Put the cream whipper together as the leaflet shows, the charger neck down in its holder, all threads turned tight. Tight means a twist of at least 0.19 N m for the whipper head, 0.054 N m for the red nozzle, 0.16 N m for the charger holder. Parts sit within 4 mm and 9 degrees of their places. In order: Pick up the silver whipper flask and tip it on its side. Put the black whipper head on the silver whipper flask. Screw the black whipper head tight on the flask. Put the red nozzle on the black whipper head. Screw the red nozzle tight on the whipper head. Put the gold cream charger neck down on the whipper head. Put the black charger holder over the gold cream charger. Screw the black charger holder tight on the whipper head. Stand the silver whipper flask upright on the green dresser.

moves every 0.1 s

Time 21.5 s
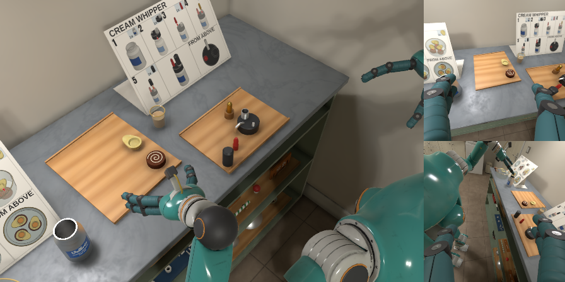C551 R607659408425554462442474577126t500425646i512574647m488574647e685692444 L474672359448552568582506557126t500575645i512426647m488426647e498698269

hold
B501502503
B505507512
B509515525
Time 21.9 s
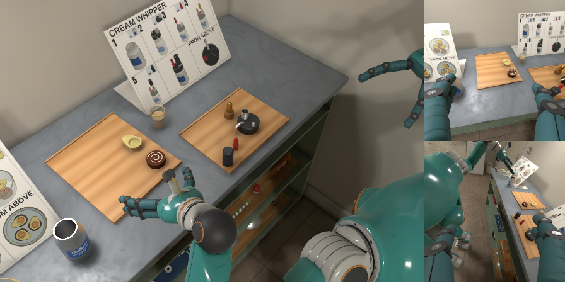C551 R604659408426554460440473576126t500425646i512574647m488574647e682692445 L472672356447552567580506559126t500575645i512426647m488426647e497698268

B513522536
B516528545
B518532551
B519534555
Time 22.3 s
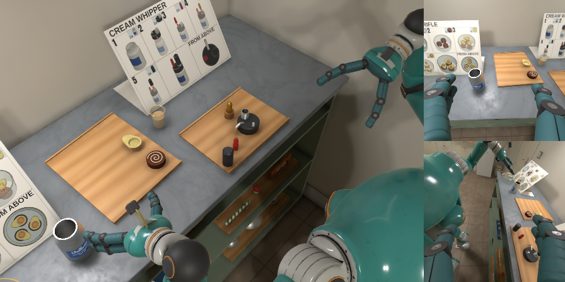C551 R578659407432554450430474566126t500425646i512574647m488574647e654692454 L455672337438552559571506570126t500575645i512426647m488426647e493698254

B520534555
B519532552
B516528546
B513523538
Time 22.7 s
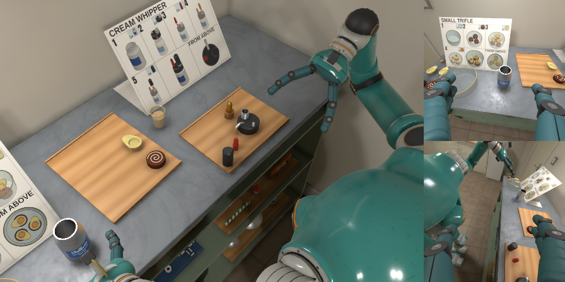C551 R551659402441554440421474555126t500425646i512574647m488574647e618692459 L439673314430552549560505580126t500575645i512426647m488426647e490698237

B509517528
B505509516
hold
hold
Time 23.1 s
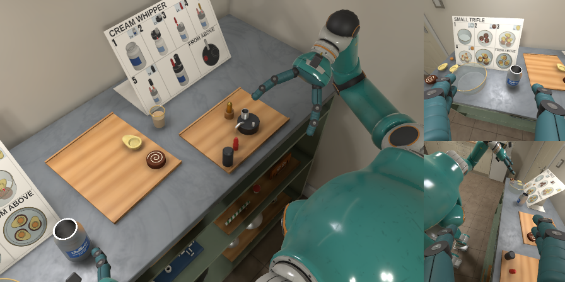C551 R545659399443554438419474552126t500425646i512574647m488574647e605692459 L437672307428552546557505582126t500575645i512426647m488426647e490698231

hold
hold
hold
hold
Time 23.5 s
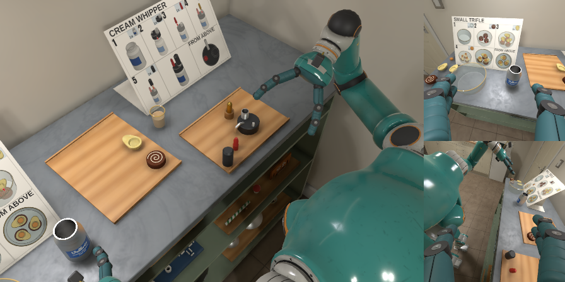C551 R545659399443554438419474552126t500425646i512574647m488574647e605692460 L437672307428552546557506582126t500575645i512426647m488426647e490698231

hold
R498508509502501495500t500503500i500497500m500497500 L498509505502503501500t500497500i500504500m500504500
R494517519504503490500t500512500i500489500m500489500 L494519509504506502500t500488500i500512500m500512500
R490525529507506485500i500488500m500488500 L489530514506510504500t500488500i500512500m500512500
